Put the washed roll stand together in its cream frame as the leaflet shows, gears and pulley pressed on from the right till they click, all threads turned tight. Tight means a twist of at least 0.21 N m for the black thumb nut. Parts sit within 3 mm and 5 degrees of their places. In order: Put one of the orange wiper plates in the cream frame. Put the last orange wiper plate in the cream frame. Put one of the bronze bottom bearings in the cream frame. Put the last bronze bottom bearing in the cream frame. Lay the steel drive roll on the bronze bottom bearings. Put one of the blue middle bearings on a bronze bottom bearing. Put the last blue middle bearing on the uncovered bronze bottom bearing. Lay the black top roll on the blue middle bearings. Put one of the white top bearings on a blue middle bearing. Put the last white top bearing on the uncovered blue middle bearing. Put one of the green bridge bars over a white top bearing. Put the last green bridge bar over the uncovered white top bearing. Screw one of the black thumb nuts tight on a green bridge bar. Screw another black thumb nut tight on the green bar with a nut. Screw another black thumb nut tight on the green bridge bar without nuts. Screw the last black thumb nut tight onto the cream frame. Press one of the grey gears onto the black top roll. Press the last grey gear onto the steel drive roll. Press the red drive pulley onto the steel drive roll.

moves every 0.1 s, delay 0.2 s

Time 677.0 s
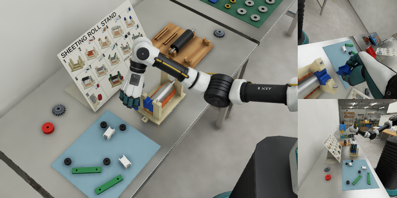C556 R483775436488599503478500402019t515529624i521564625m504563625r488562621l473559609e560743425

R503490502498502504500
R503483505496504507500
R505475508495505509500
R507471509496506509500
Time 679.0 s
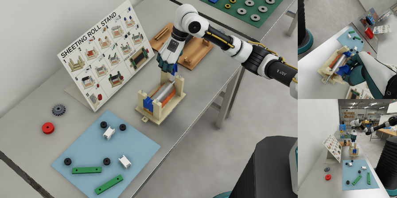C556 R521764470500598520446517418019t515529624i521564625m504563625r488562621l473559609e601743459

R500498499501500500500
hold
hold
Rt498525491
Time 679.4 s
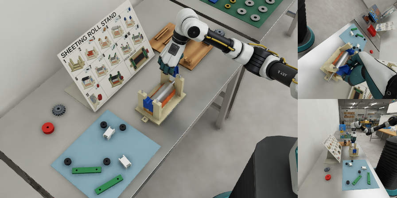C556 R522767470501598522446519418019t515529624i521564625m504563625r488562621l473559609e601744459

hold
hold
R501500498500499500500
R502502498500498499500
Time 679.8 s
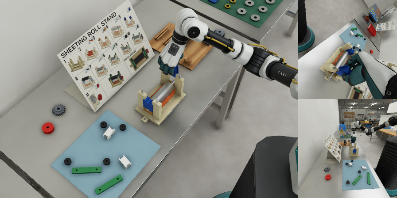C556 R522766470501598522446519418019t515529624i521563625m504563625r488562622l473559609e601744459

R502503498
R501502499
R502501500
R503499501
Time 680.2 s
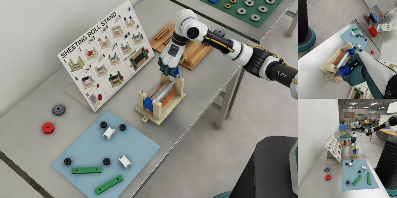C556 R522768470501598522447519417019t515529624i521563625m504563625r488562622l473559609e601745458

R504499502499500502500
R503501501497500503500
R503502502495500504500
R503502502493500505500
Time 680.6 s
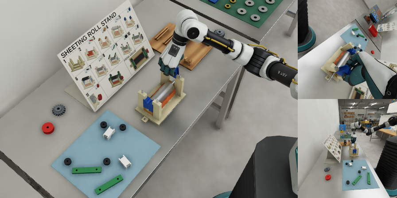C556 R522769471500598521447517417019t515529624i521564625m504563625r488562622l473559609e604743460

R504503503492500506500
R503503503492500506500
hold
R501499499498500502500
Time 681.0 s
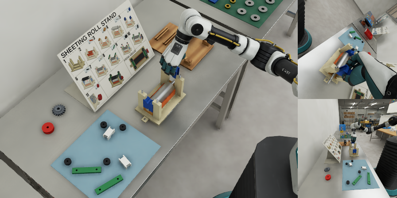C556 R523770472493599511446506416019t515529624i521564625m504563625r488562622l473559609e610739464

Rt500525491
hold
hold
hold
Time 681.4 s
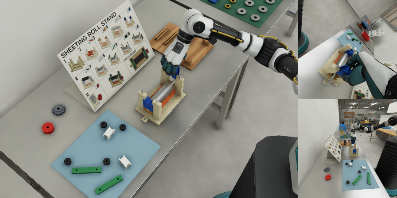C556 R523770472490599508446501416019t515529624i521563625m504563625r488562622l473559609e612738465

hold
R500498498
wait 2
R500510498
R500522498
R500530498
R500530499
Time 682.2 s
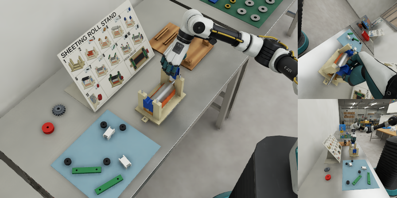C556 R523773472490599508446502416019t515529624i521563625m504563625r488562622l473559609e611740463

R501524498
R501518498t500519494i500489497m500495499r500497499
R500508498t500507498i500496499m500498499r500499500
Rt500499500i500501500m500501500r500501500l500501500
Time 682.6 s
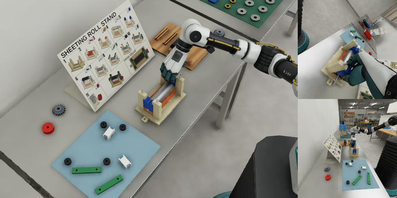C556 R523784472490599508446501416019t515529624i521563625m504563625r488562622l473559609e611745460

Rt500497500i500503500m500503500r500504500l500504500
Rt500496500i500505500m500505500r500506500l500506500
Rt500496500i500506500m500507500r500508500l499512500
Ri500504500m500505500l500509500
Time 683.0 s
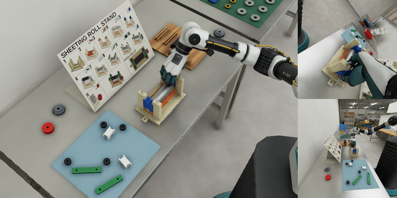C556 R523786472490599508446501416025t515525625i521566626m504565625r488564622l473562609e611745460

Rt500499500l500507500
R501496499
R501486499t500501500
R501475499
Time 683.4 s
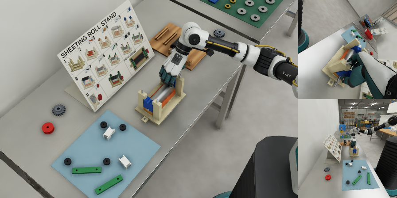C556 R523786472490599508446501416033t515522624i521570626m504570625r488571622l472572609e611745460

R501463499
R501457499
R501461499
R500470499
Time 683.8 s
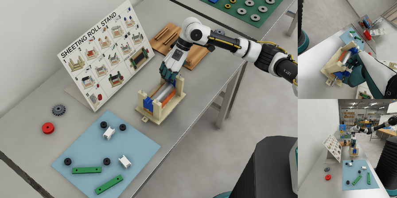C556 R523775472490599508446502416032t515523624i521570626m504571625r488571622l472573609e612739464

R500483499
R501492499
hold
hold
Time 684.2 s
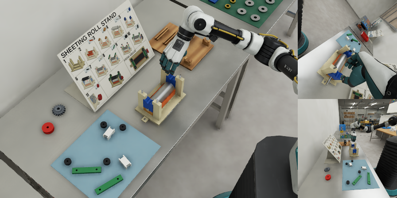C556 R523766472490599508446501416032t515523624i521570626m504571625r488571622l472573609e611736465

hold
Rt500499500i500502500
Rt499492501i501510502m500506501r500495498l500499500
Rt499479502i502523502m501517502r501478485l503486495
Rt500470500i502526500m502528501r502469463l507469480
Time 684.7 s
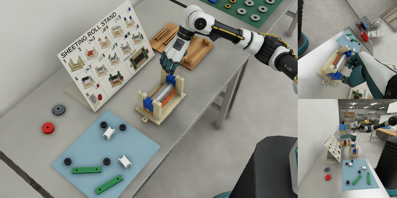C556 R523766472490599508446501416037t515521625i521574626m504572626r488570621l472573609e611736465

Rt501474497i502523497m502528499r502478454l506469462
Rm501519498r501493463l505484461
Rt500493498r501500485l501497475
Ri500503499l500500488
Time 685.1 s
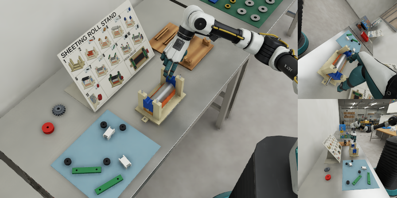C556 R523766472490599508446501416096t515490624i524603625m506604626r490540573l479538573e611736465

Rr500500498l500500495
R500496506500503500500t500512501i500489500m500488499r500501497l500500497
R499491518500507500500m500488500
R499489527499511499500t500514501i500488500m500488500
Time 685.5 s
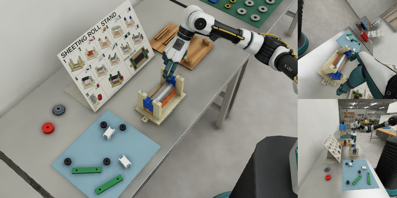C556 R523766472490599508445501416096t515491624i524601626m506603625r490540567l479539560e611736465

R499489529499514499500t500503500i500501500m500499500
R500493525500513499500t500509501i500496501m500495500r500500498l500500499
R500495519500511499500t500505500i500496500m500495500r500500499
R500497517500511498500i500497500
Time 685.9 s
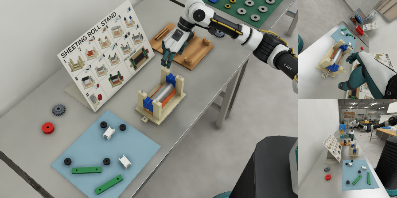C556 R522762484493599508432501427075t515503625i524593626m506593625r490541566l479539560e609733466

R500499519500514498500i500498500m500496500r500500501
R500502521500517497500t500505500i500498500m500497500r499500500
R501504522500519496500t501515499i500492500m500492499r500500498l500501498
R501505521500519496500t500503500i500500499m500498500r499500500l500500501
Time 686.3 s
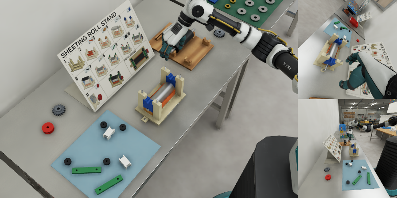C556 R522763492498600508419503441064t515508625i524588626m506587625r490540566l479539559e608733466

R501506520500520496500t500495500i500501500m500501500r500500501l500500501
R501508519500520496500
R501509517500520497500
R502509517500520497500t500498500
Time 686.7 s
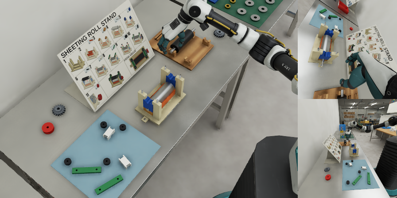C556 R522766501506600507406508466061t515509625i524587626m506585625r490540566l478539560e605735465

R504510517500520497500
R504510517501520497500
R505510518501520497500
R506509519500519498500
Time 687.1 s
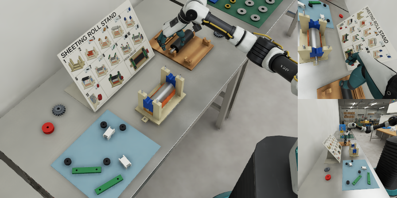C556 R523771508512599504401512493063t515508625i524586626m506586625r490540566l478539560e604737463

R508510520500519499500
R511510522500520500500
R514509525501520501500
R518506530501520502500
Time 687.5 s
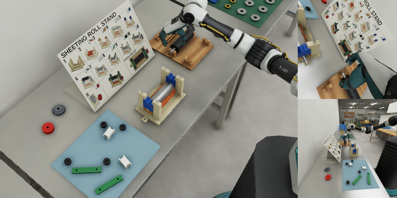C556 R526776517514599499403514520063t515508625i524586626m506586625r490540566l478539560e603738463

R522505535501520504500
R523503536501518506500
R521503534503516507500
R516503527503513507500
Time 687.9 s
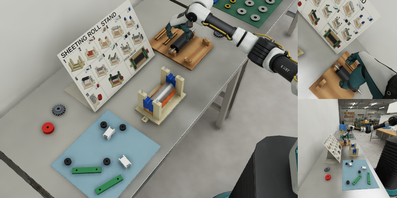C556 R533779531509600497412509546063t515508625i524586626m506586625r490540566l478539560e606736464

R511504519503511506500
R506507511503507504500
R504513505502504502500
R502513501501502501500
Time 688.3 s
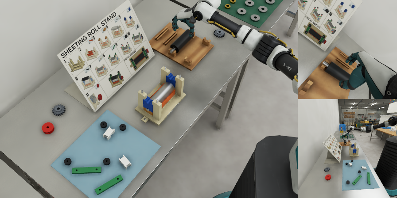C556 R537781540500600499419501559063t515508625i524586626m506586625r490540566l478539560e609735465

R501507499
hold
R501498498
hold
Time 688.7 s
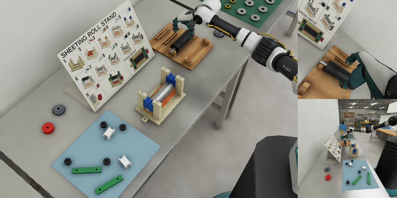C556 R537785541499600500421500561063t515508625i524586626m506586625r490540566l478539560e608737464

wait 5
R502497498
hold
hold
hold
hold
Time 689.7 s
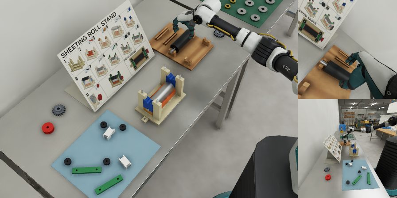C556 R537785541500600500421500561063t515508625i524586626m506586625r490540566l478539560e608737465

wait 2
R500508497
R499519497500501499500
R499526497
R500525498
R501521498501500500500
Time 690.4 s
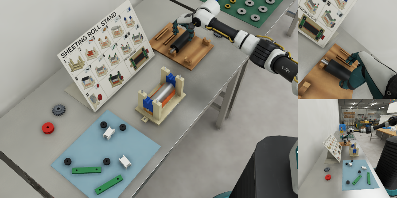C556 R537792541500600500421501561063t515508625i524586626m506586625r490540566l478539560e605739462

R501514498
R502507498
hold
hold
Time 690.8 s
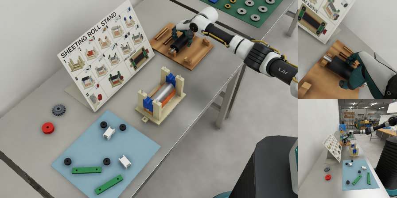C556 R537799541500600500421500561063t515508625i524586626m506586625r490540566l478539560e601741461

Rt500504500i500497500m500495500
hold
Rt500504500i500497500m500495500
Rt500504500i500496500m500495500
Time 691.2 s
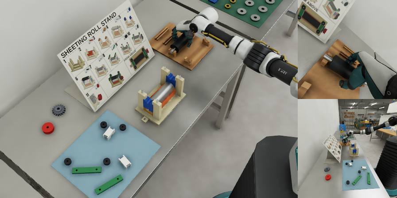C556 R537799541500600500421500561058t515510625i524584626m506582625r490540566l478539560e601741461

Rt500504500m501495500
Rt500504500i500496500m501495500
Rt500504500i500495500m500495500
Rt500504500i500495500m499500500
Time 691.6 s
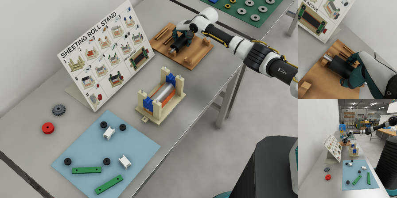C556 R537799541500600500421500561049t515515625i524580626m507577625r490540566l478539560e601741461

Rt500499500i500494500m500501500
Ri500494500
Rt500508499i500495499m500495499
Rt502526494i499488497m500487496r500500497l501500498
Rt503540487i498480494m499481493
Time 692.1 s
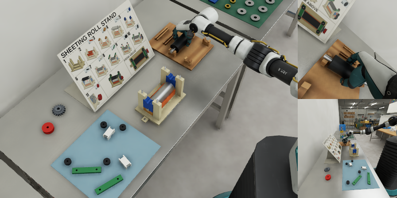C556 R537799542500600500421500561046t515515625i524575626m506577625r490540566l478539560e601741461

Rt504542485i498478494m499480493r500500497l501500497
Rt504542484i498476493m499479493r500500497
Rt504542484r500500497l501500498
Rm499479493r500500497l500500498
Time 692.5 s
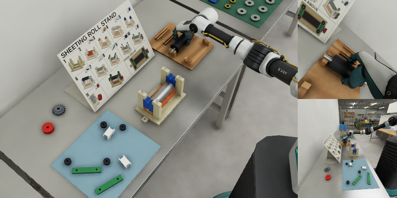C556 R537800541501600500421500561040t515519624i524574625m506574625r490540562l479539557e601741460

Rr500500497l500500498
hold
Rr500501497l500501498
hold
hold
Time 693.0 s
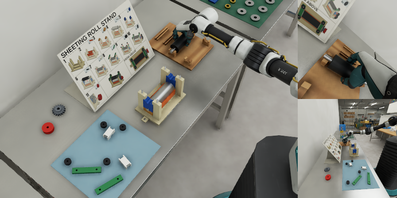C556 R537800541501600500421500561040t515519624i525574625m506574625r490540559l479539554e601741460

R501494497r500501499l500501498
hold
hold
Rr499501499l500501500
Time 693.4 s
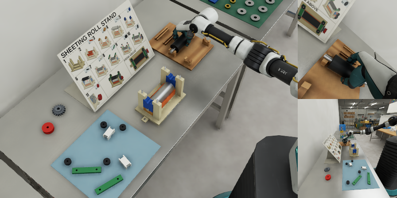C556 R537800541501600500421500561040t515519624i525574625m506574625r490542557l478541551e601741461

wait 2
R501493497
R501491497
R502489498
R502487498
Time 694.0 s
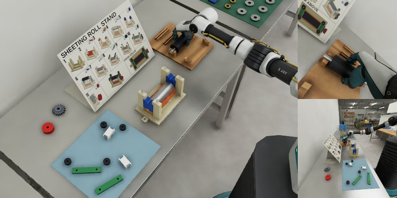C556 R537799541501600500421500561040t515519624i525574625m506574625r490542556l478542551e602741461

R502483497
R502476496
R501470495
R500467492
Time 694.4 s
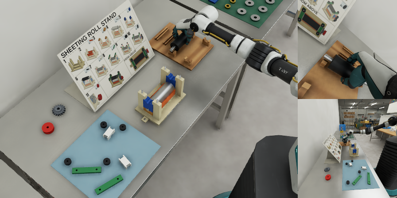C556 R537795541501600500421500561040t515519624i525574625m506574625r490542556l478542551e605740462

R496469483
R493471474
R490471464
R488467457
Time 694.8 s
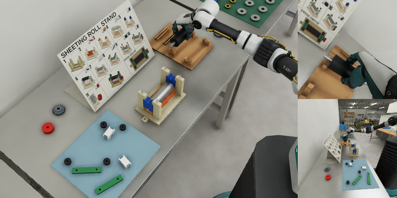C556 R535785536501600500421500561040t515519624i525574625m506574625r490542556l478542551e613738465

R486466452
R484466449
R484468447
R483470446
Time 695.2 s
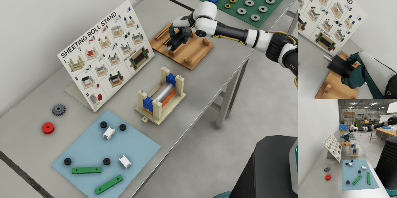C556 R529774518500600501421500561040t515519624i525574625m506574625r490542556l478542551e622733468

R483473446
R482475446
R481477444
R481481443
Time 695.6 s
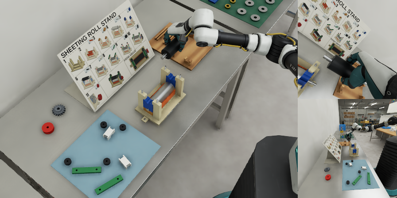C556 R523764496500600501421500561040t515519624i525574625m506574625r490542556l478542551e619738465

R481489443
R481496444
R482501448
R485504454
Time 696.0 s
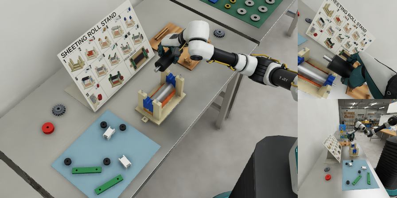C556 R516761474500600501421500562040t515519624i525574625m506574625r490542556l478542551e602756449

R489507464
R492509473
R496510484
R498510492t506542483i496476493r500501500
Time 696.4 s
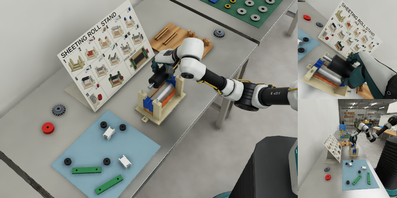C556 R511765459500600500421500562040t515519624i525574625m506574625r490542556l478542551e591767431

R500505497
hold
hold
Rt502542484m501479492
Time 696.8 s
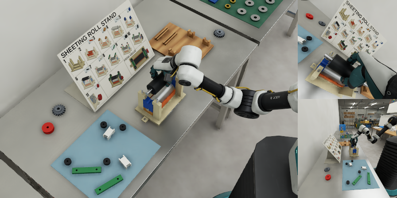C556 R510770458501600500421500561040t517520624i522574625m505574625r490543556l478542551e592769428

hold
hold
hold
hold
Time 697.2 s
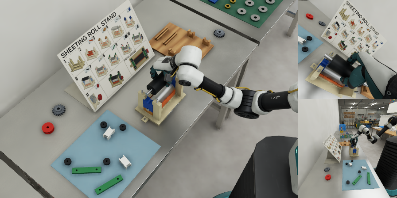C556 R510769457501600500421500561040t516519624i523574625m507574625r490543556l478542551e592769428

R501496499
R501497500
hold
R500496499
hold
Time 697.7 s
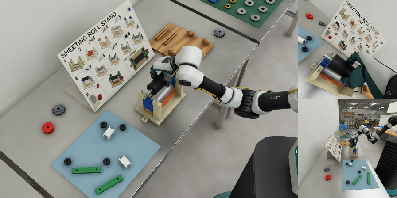C556 R510770458501600500421500561040t516519624i523574625m507574625r490543556l478542551e592769428

hold
hold
hold
hold
